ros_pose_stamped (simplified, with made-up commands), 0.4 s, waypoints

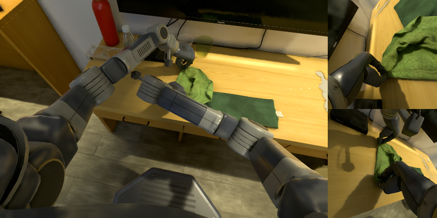R 473 60 523, 0 0 -100, 87 -50 0, 0, tips 16 38 123, 21 54 126, 4 52 125, -13 55 122, -29 57 110. L 675 29 525, 19 -1 -98, -31 95 -7, 0, tips 15 -31 124, 21 -46 124, 7 -46 125, -13 -47 122, -27 -49 109. Camera 99 14 1104, 49 10 -87, 20 -98 0
right_pose: {position: {x: 0.4728, y: 0.0605, z: 0.5232}, orientation: {x: 0.865, y: 0.501, z: 0.000, w: 0.000}}
right_gripper: {position: 0.0000}
right_thumb: {thumb_x: 0.0161, thumb_y: 0.0384, thumb_z: 0.1234}
right_index: {index_x: 0.0209, index_y: 0.0543, index_z: 0.1258}
right_middle: {middle_x: 0.0043, middle_y: 0.0522, middle_z: 0.1247}
right_ring: {ring_x: -0.0128, ring_y: 0.0554, ring_z: 0.1221}
right_little: {little_x: -0.0287, little_y: 0.0571, little_z: 0.1102}
left_pose: {position: {x: 0.6746, y: 0.0286, z: 0.5248}, orientation: {x: -0.160, y: 0.983, z: -0.021, w: 0.091}}
left_gripper: {position: 0.0000}
left_thumb: {thumb_x: 0.0154, thumb_y: -0.0314, thumb_z: 0.1240}
left_index: {index_x: 0.0206, index_y: -0.0457, index_z: 0.1240}
left_middle: {middle_x: 0.0073, middle_y: -0.0456, middle_z: 0.1247}
left_ring: {ring_x: -0.0128, ring_y: -0.0467, ring_z: 0.1220}
left_little: {little_x: -0.0271, little_y: -0.0488, little_z: 0.1095}

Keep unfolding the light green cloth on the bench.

right_pose: {position: {x: 0.4725, y: 0.0601, z: 0.5234}, orientation: {x: 0.865, y: 0.502, z: 0.000, w: 0.000}}
right_gripper: {position: 0.0218}
right_thumb: {thumb_x: 0.0144, thumb_y: 0.0284, thumb_z: 0.1244}
right_index: {index_x: 0.0212, index_y: 0.0648, index_z: 0.1257}
right_middle: {middle_x: 0.0042, middle_y: 0.0652, middle_z: 0.1253}
right_ring: {ring_x: -0.0130, ring_y: 0.0648, ring_z: 0.1218}
right_little: {little_x: -0.0281, little_y: 0.0667, little_z: 0.1096}
left_pose: {position: {x: 0.6746, y: 0.0287, z: 0.5246}, orientation: {x: -0.160, y: 0.983, z: -0.021, w: 0.091}}
left_thumb: {thumb_x: 0.0183, thumb_y: -0.0624, thumb_z: 0.1109}
left_index: {index_x: 0.0187, index_y: -0.0305, index_z: 0.1162}
left_middle: {middle_x: 0.0054, middle_y: -0.0381, middle_z: 0.1205}
left_ring: {ring_x: -0.0128, ring_y: -0.0466, ring_z: 0.1220}
left_little: {little_x: -0.0270, little_y: -0.0488, little_z: 0.1095}
